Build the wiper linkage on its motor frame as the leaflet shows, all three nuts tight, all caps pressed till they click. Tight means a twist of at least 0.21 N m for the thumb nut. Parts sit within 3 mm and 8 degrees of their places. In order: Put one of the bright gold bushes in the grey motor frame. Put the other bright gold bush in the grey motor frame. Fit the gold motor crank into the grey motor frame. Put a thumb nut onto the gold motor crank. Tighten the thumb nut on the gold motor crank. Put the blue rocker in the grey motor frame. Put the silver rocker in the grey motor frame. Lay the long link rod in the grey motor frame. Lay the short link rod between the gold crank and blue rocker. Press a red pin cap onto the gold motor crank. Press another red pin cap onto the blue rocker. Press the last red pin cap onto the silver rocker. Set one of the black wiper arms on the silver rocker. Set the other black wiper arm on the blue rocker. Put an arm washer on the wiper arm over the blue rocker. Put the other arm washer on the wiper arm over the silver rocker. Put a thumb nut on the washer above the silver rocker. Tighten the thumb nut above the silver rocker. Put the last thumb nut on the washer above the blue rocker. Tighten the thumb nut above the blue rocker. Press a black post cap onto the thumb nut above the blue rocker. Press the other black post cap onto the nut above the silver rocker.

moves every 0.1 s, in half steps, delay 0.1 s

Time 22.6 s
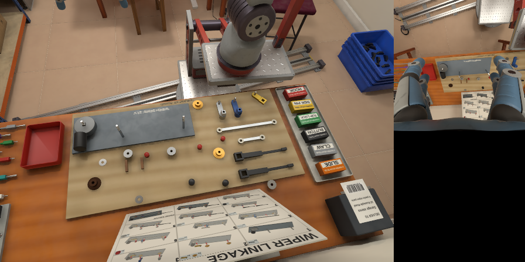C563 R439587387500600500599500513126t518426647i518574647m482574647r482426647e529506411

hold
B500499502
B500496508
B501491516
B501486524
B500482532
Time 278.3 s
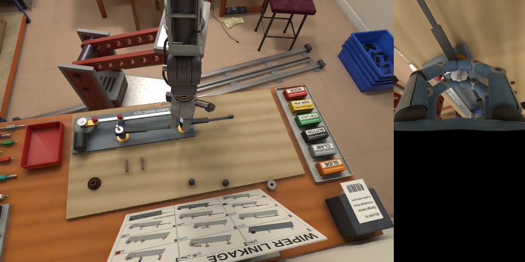C563 R497659342500600500464500407000t518493629i518504630m482505629r482495630e495521400

R500500500500614500500t500511493i500484488m500483489r500516488
R500498500500614500500
R501498502500614500500i500485489
R500500500501590502500i500486489
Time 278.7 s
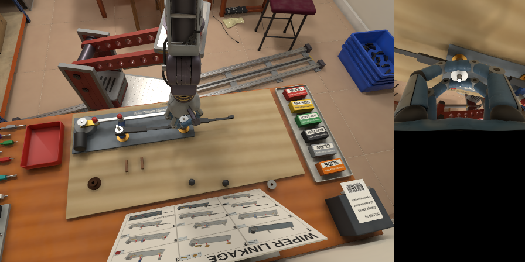C563 R497659342500600500408500462000t518493629i518502629m482507630r482497630e495521400

R500500500501548502500
Rr500514489
Rr500514488
hold
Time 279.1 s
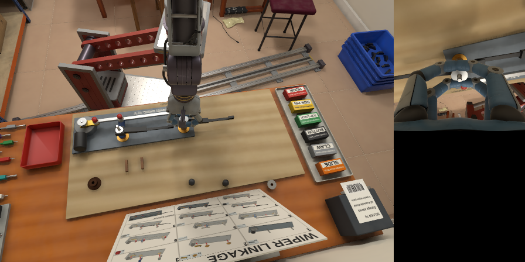C563 R497659342500600501400500501000t518492630i518500630m482508630r482498630e495521400

Rm500480488
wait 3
Rt500507497i500493495m500489495r500507495
Rt500501500i500499500m500499500r500501500
Rt500499500i500501500r500499500
R500502500m500499500
Rt500499499i500503499m500499499r500498499
Rt500499500i500503500m500500499r500497500
Rt500495500i500509500m500503499r500493500
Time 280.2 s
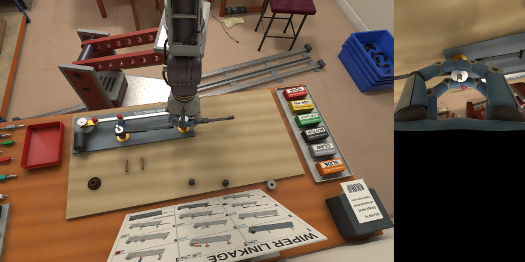C563 R497659342500600501400500501000t518489629i518500629m482511631r482498630e495521400

Rt500489502i500518501m500506499r500483500
Rt500486501i500525502m500506500r500478501
Rt500493500i500526503r500476502
Rt501500500i500523503r500479503
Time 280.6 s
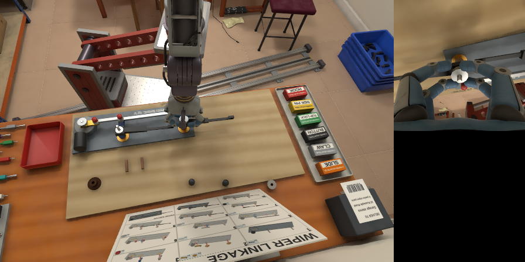C563 R497659342500600501400500501022t518477631i518515629m482517630r482485629e495521399

Rt500504500i500503501r500497501
Rt500504500i500494501r500505501
Rt500503500i500491500r500508500
hold
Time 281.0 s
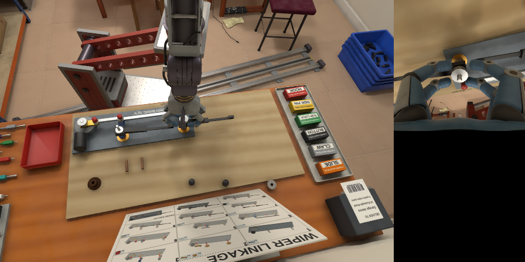C563 R497659342500600501400500502026t518481630i518523631m482518630r482478631e495521400

Ri500497500r500503500
hold
Ri500499500
R500486500
R502458499500498500500
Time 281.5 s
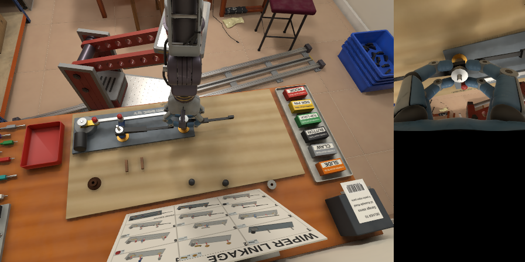C563 R497659342500600501400500502021t519482631i518519631m482518630r482482631e495521400

R522448487499472498500
R556464466500430500500
R583488447500398500500
R591504441500386500500
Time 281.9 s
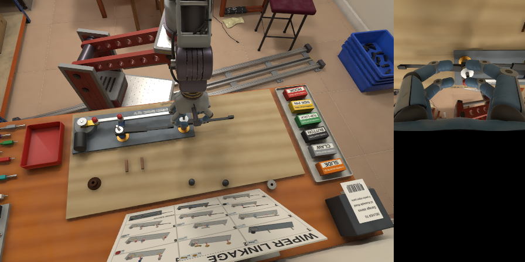C563 R504651338500600500405500470021t519482631i518518631m482518630r482482631e498519403

R592514440500384500500
R592518440502384499500
R592518440500384497500
R592518440500382497500
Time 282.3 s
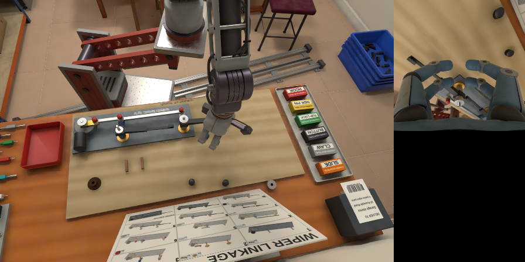C563 R524653325499600501458501409021t519482631i518518631m482518630r482482631e507526394

R592518440499382498500
R592518440499384498500
R591518441499384498500
R591518441499382498500
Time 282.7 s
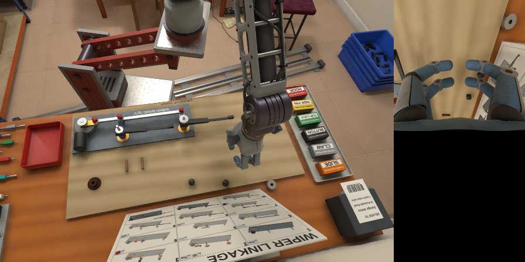C563 R543657313499600501540501408021t519482631i518518631m482518630r482482631e517536385

R591518441499382498500
R594518442500384500500
R583516447500396500500
R566512459499416498500
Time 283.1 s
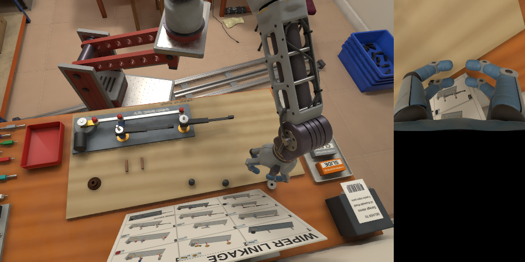C563 R562661301499600501595501468021t519482631i518518631m482518630r482482631e528550377

R541508474499446498500
R519504489499474498500
hold
hold
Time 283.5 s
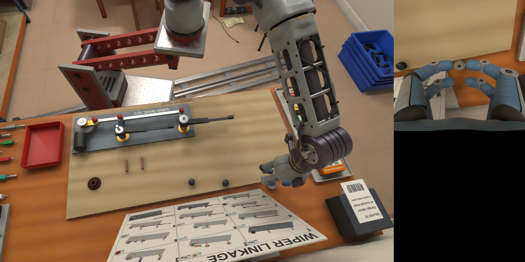C563 R569662296500600500600500501021t519482631i518518631m482518630r482482631e533558373

R500500500500502500500
hold
hold
R498508501507500500500t500496500i500503500m500504500r500496500
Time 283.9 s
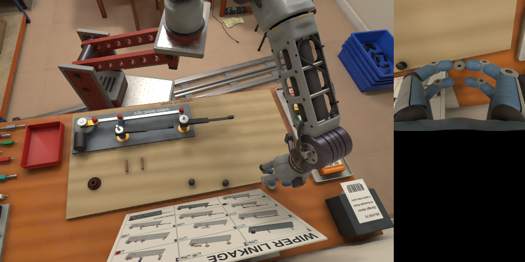C563 R569662296500600500600500500021t519482631i518518631m482518630r482482631e533558373

R500516503512500499500t500493500i500507500m500507500r500493500
R499526506517500500500t500492500i500508500m500508500r500492500
R500526507520500501500
R499532506522500500500
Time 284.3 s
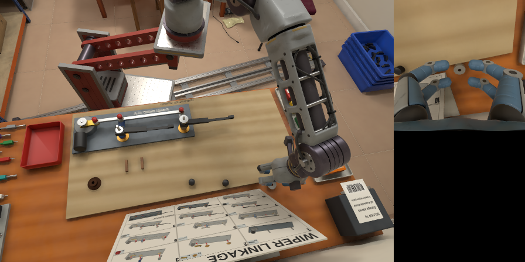C563 R569666297500600509600500500034t518475631i518525631m482525631r482475631e533563371

R501532504520500501500
R500534503517500500500
R501532502513500501500
R500526500507500500500
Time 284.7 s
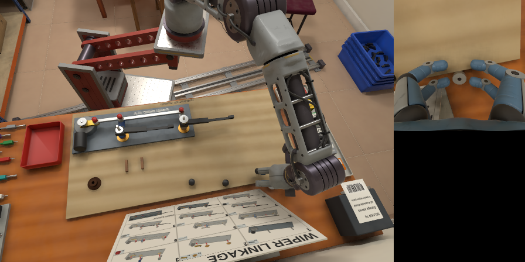C563 R569672298500597522600500500038t519473631i518527631m482526631r482474631e534575365

R500522500
R499512498
R500506500
hold
